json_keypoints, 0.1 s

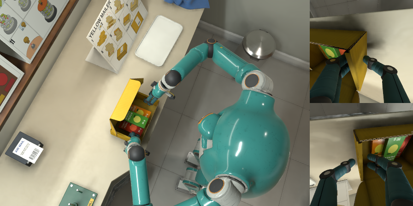R 453 -105 896, 33 18 -93, 1 98 19, 28, tips 0 -23 145, 12 22 147, -12 22 146. L 457 127 861, 27 -37 -89, 13 93 -34, 6, tips 0 12 145, 12 -12 146, -12 -11 146. Base. Camera 337 452 2390, 5 -34 -94, -92 -37 9
{"right": {"points": [413.4, -126.5, 1007.2, 453.0, -128.4, 891.5, 453.4, -81.3, 900.8], "thumb": [0.0, -23.3, 145.3], "index": [11.5, 22.0, 146.9], "middle": [-11.5, 21.8, 146.4]}, "left": {"points": [423.6, 171.2, 967.9, 458.2, 139.3, 856.7, 454.9, 115.2, 865.6], "thumb": [0.0, 11.6, 144.7], "index": [11.5, -11.6, 145.7], "middle": [-11.5, -11.3, 146.1]}, "base": [0.0, 0.0, 0.000]}

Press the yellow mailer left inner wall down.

{"right": {"points": [418.9, -116.6, 1038.3, 459.3, -128.2, 923.3, 459.6, -79.7, 928.8], "thumb": [0.0, -23.5, 145.3], "index": [11.5, 22.3, 146.9], "middle": [-11.5, 23.0, 146.4]}, "left": {"points": [423.5, 171.1, 967.3, 457.7, 136.4, 857.2, 455.1, 117.8, 864.1], "thumb": [0.0, 1.9, 140.8], "index": [11.5, -4.9, 143.0], "middle": [-11.5, -3.6, 142.9]}, "base": [-0.2, 0.0, 0.000]}
